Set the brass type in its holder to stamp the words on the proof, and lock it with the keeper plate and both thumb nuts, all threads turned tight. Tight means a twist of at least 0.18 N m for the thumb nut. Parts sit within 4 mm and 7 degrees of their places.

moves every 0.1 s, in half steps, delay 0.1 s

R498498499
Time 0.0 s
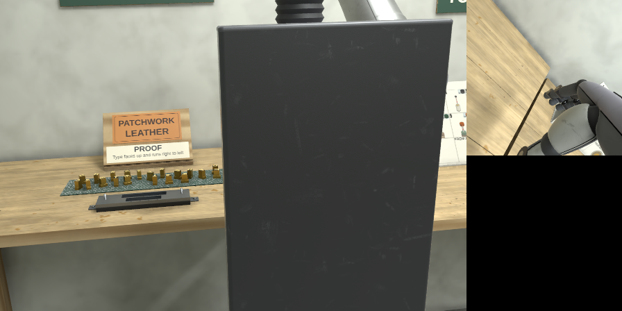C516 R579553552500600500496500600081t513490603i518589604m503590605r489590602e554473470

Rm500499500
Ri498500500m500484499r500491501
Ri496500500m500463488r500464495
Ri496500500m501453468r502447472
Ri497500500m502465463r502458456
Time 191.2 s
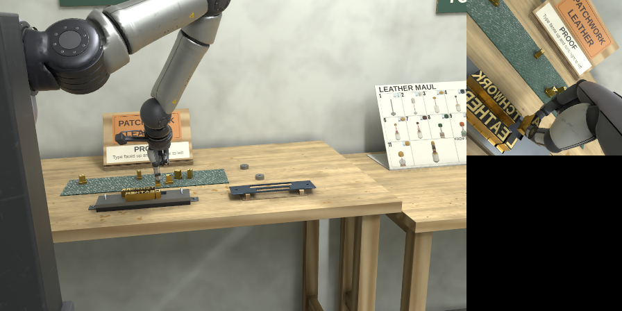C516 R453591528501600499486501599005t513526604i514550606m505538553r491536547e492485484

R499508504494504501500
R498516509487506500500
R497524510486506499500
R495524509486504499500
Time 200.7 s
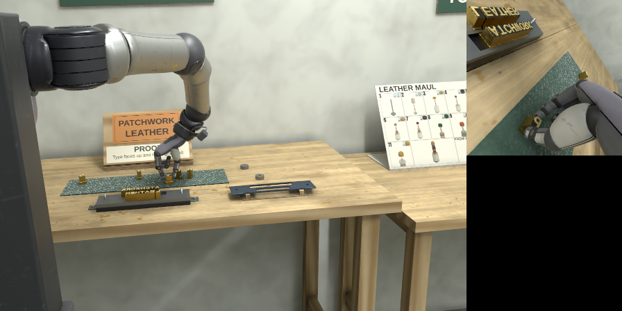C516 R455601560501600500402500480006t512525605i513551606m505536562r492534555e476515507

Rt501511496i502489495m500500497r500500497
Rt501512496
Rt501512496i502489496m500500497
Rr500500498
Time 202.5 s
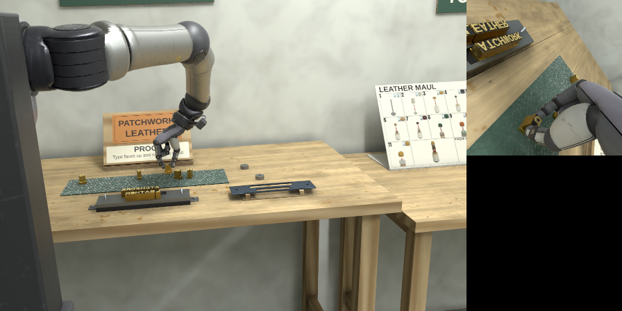C516 R455593559501600500401501484005t513527604i513550606m505538553r492536547e479509505

R501488449500576500500
R498494439500590500500
R496496435502596501500
R495496434500596503500
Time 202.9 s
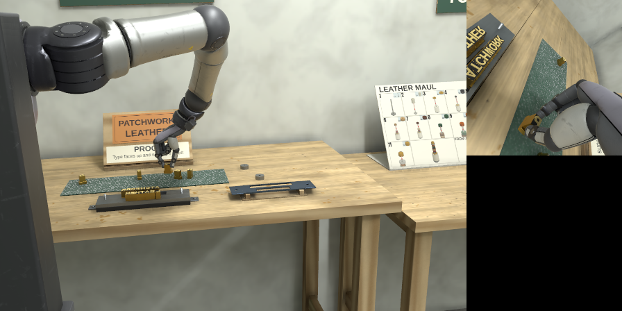C516 R456591552502600500403502525004t513527604i513551606m505538552r492536546e490502494

R492496434500596503500
R494496435500598503500
R497498438500598500500
R502498437500600500500
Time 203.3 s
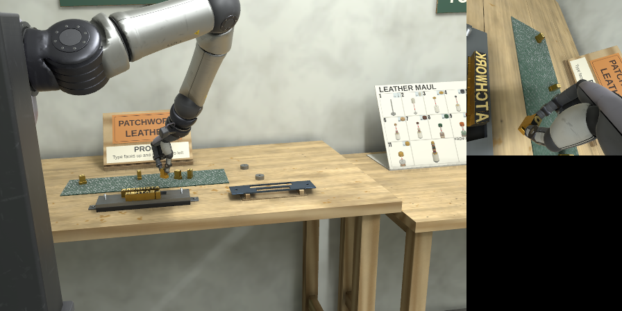C516 R455591541500600499429500571004t513527604i513551606m505538552r492536546e496493484

R505498437500596500500
R506500445501584498500e476466511
R505502455500566497500
R504502473500542497500
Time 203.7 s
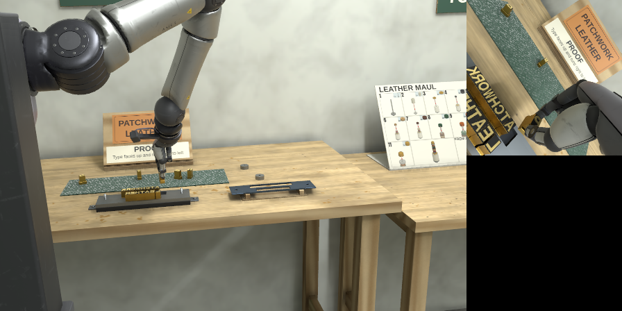C516 R455591532499600500473500596004t513527604i513551606m505538552r492536546e491483484

R501502486
hold
hold
hold
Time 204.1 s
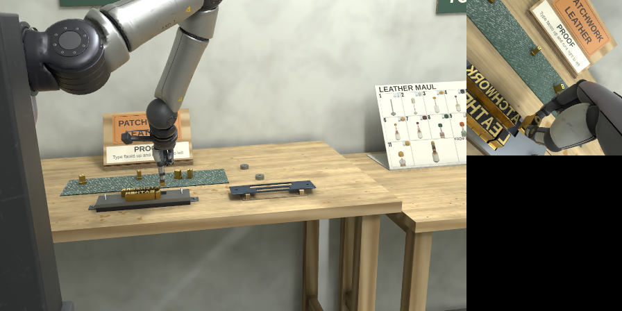C516 R456591529500600500487500599004t513527604i513551606m505538552r492536546e490482485

hold
hold
R497498500t500510497i502488496
hold
R496500502
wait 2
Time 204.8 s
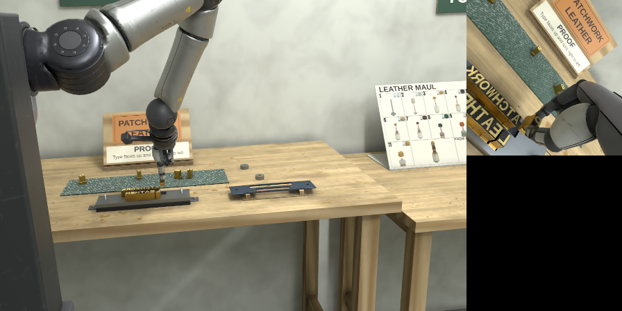C516 R456591529500600499486501599004t513527604i513550606m505538552r492536546e489482486

hold
hold
R498498499499502502500
R500502497496504502500
R500508500493504502500
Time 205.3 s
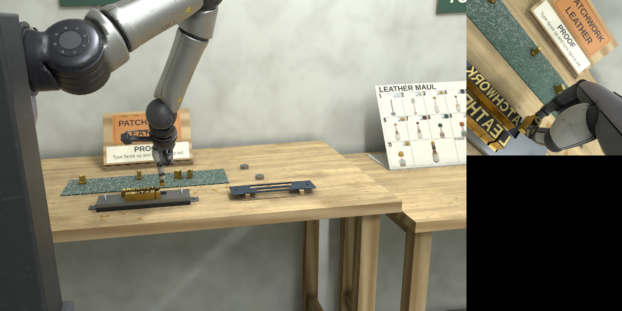C516 R456591530500600499487501599004t513527604i513550606m505538552r492536546e489482486

R499514502492502501500
R499520504490500500500
R497524503488500498500
R497520503
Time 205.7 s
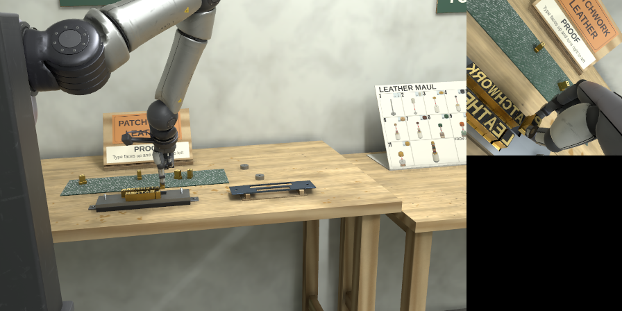C516 R456594530499600494488506599004t513527604i513550606m505538552r492536546e488483488

R497514500
R497510500497500500500
R498508499
R499506502
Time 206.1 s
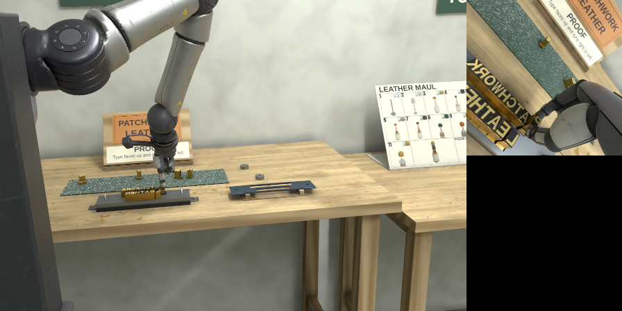C516 R456597530500600491488509599004t513527604i513550606m505538552r492536546e486484491

R497502503
R499502502507500501500
R498504496512500502500
R499506492517500501500
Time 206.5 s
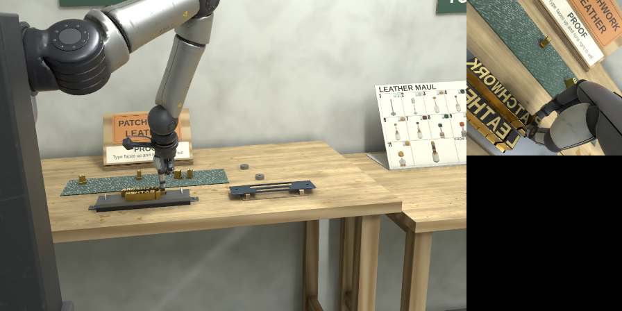C516 R456597530499600492488508599005t513527604i513550606m505538552r492536546e486485492

R499506492517500501500
R498504493514500501500
R498502496
R498502496
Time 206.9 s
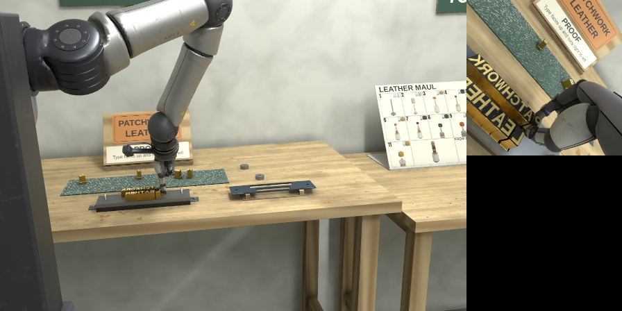C516 R456598530498600501488499599005t513527604i513550606m505538552r492536546e492490487

R498500499500500500500
hold
hold
hold
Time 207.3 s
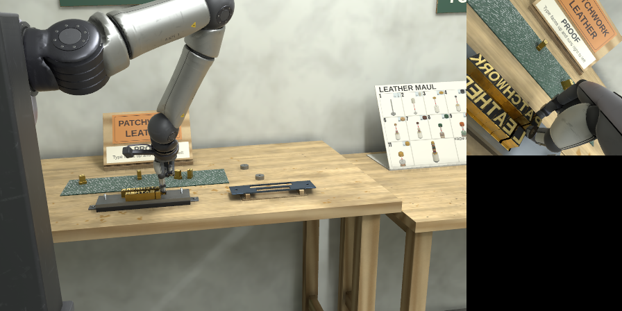C516 R456599530498600502488498599005t513527604i513550606m505538552r492536546e493491487

Rt500501500i500502500
Rt500501500
Rt500501500i500502500
R498498499t500501500i499502500
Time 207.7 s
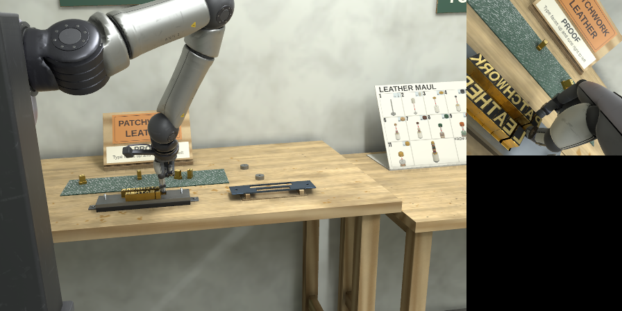C516 R456599529498600501488498599006t512526605i513553606m505538552r492536546e493491487

Ri499502500
Ri499502500
Ri500502500
Ri500503500
hold
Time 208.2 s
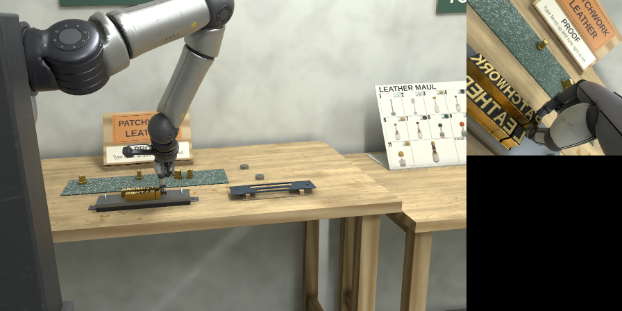C516 R456599529498600501488498599008t512526605i512556606m505538552r492536546e493491487

Ri499503500
hold
Ri500501500
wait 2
R498496499
R498492499
R498484499
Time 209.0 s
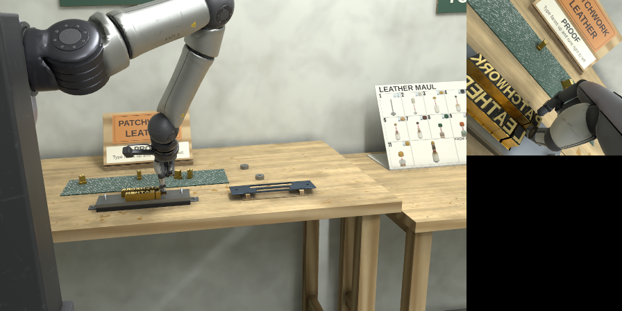C516 R456599529498600501488498599009t512526605i512559606m505538552r492536546e493491487

R498474499
R498464499
R498458499i501501500
R498468499i501502500e496470486
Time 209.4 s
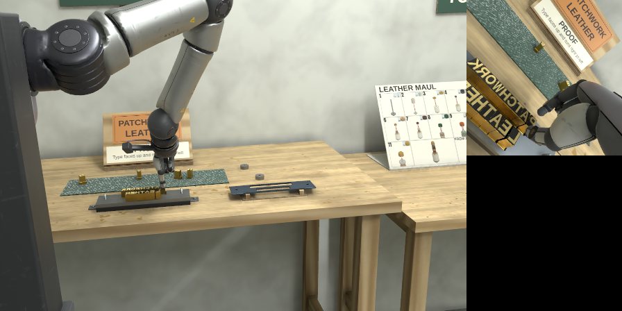C516 R456595529498600501488498599009t513527605i512559606m505538552r492536546e492487486

R498480499i501502500
Ri502502500
Ri502502500
hold
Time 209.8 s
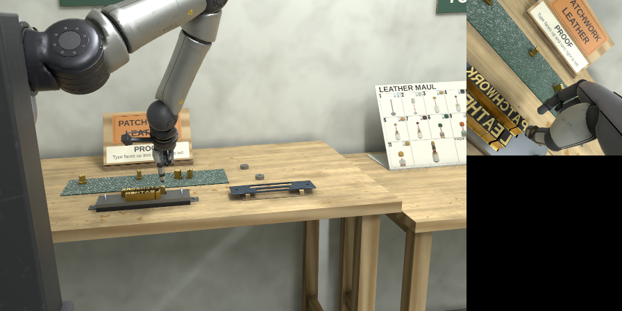C516 R456591529498600501488498599010t513527605i514561606m505538552r492536546e491483484

Ri502501500
R510498500t500487500i498502499m500499509r500498508
R532500503t500479500i497510499
R566500508t500474500i497518500
R599500511i499515500m500500503r500500503
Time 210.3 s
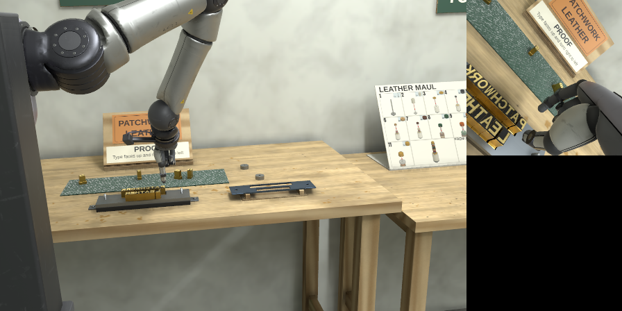C516 R457591529498600501488498599022t512517605i514566605m505536559r492534552e492483483

R625498512
R638498512498498499500
R626500507
R594500505
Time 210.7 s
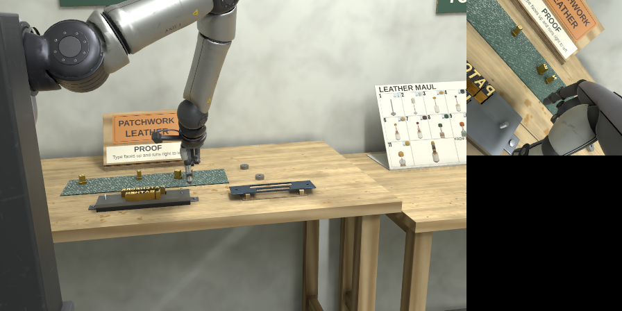C516 R475591531498600502488498599047t512499605i513581606m505536562r492534555e497484473

R564500503
R546500504500500497500
R540500504
R539498503
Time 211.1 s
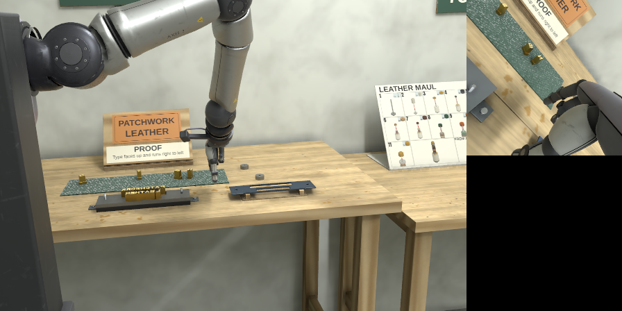C516 R489591532498600501487499599048t512498605i513581606m505536562r492534555e501487467

R539498503e499500504
R543498504e495498509
R549500504e488494521
R556494504e479480535
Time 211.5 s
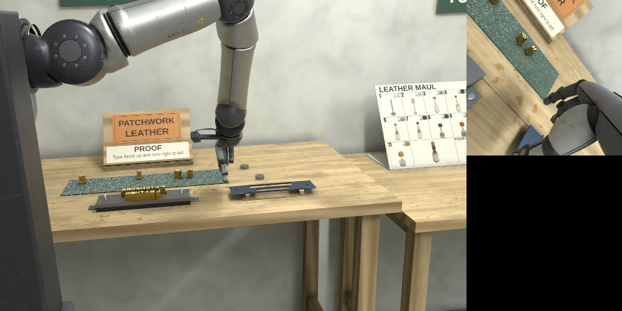C516 R495592533499600501487499599048t512498605i513581606m505536562r492534555e502488467

R560496503497500500500e476482548
R556500502
R566500505
R592500508498498499500
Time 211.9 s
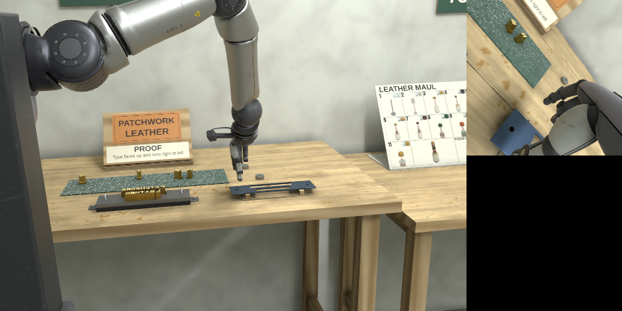C516 R505592534500600501487499599047t512498605i513581606m505536562r492534555e498485473

R608500511
R603504510e496542540
R576508508
R544506503
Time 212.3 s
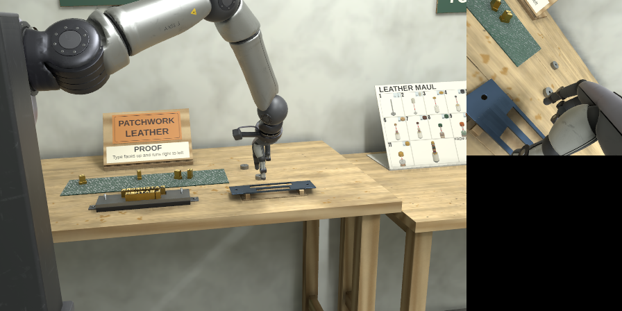C516 R520592535500600500486500599047t512498605i513581606m505536562r492534555e495488482

hold
hold
hold
hold
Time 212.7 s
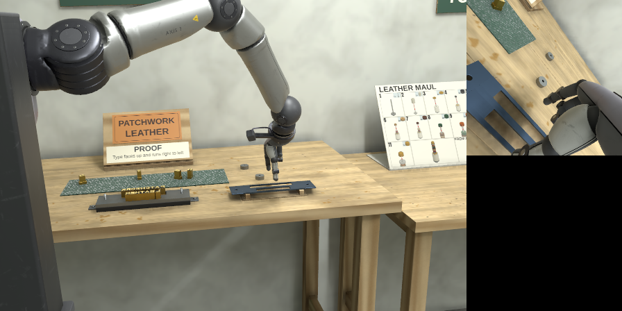C516 R526593536500600500486500599047t512498605i513581606m505536562r492534555e496492483

R498510499
R500522497
R500534497
R500536497
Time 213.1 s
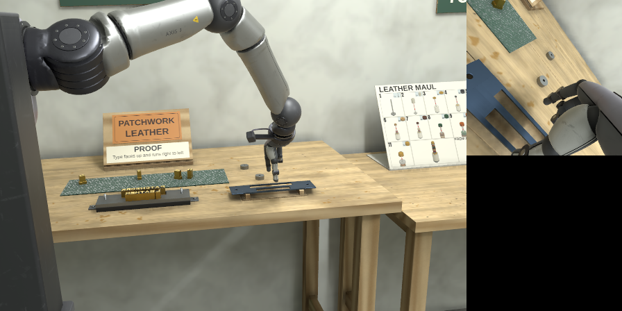C516 R526594536500600500486500599047t512498605i513581606m505536562r492534555e496493483

R500534500
R498530499
R498524499
R498518499
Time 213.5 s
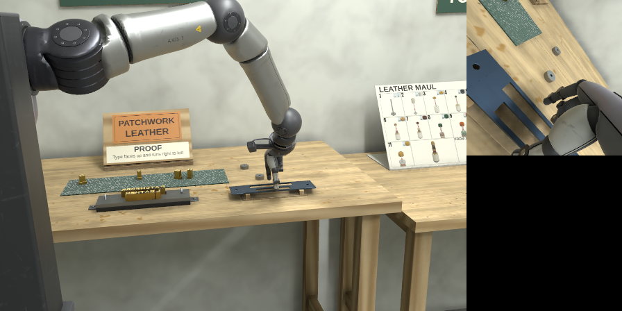C516 R526600536500600500486500599047t512498605i513581606m505536562r492534555e498498483

R498510499
hold
hold
hold
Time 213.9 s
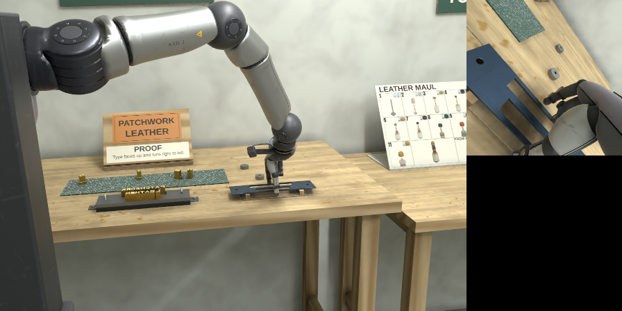C516 R526603536500600500486500599047t512498605i513581606m505536562r492534555e498501483

Rt500503500i500497500
Rt500504500i500496500
Rt500504500i500496500
Rt500503500i500496500
Rt500503500i500496500
Rt500503500i500496500
Rt500503500i500496500
Rt500503500i500496500
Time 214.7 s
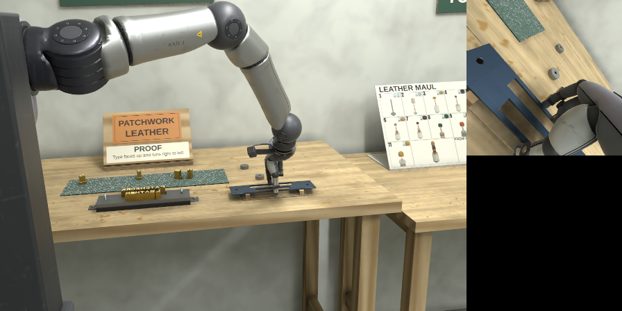C516 R526603536500600500486500599037t513505605i513572606m505536562r492534555e498501483

Rt500498500i500501500
Rt500504500i500495500
Rt501512499i501488499m500500498r500500498
Rt501517499i501482498m500500497
Rr500500497
Rt501518498i502481497m500500497
Rr500500498
Rt501519498i502482498m500500497r500500498
Rr500500498
hold
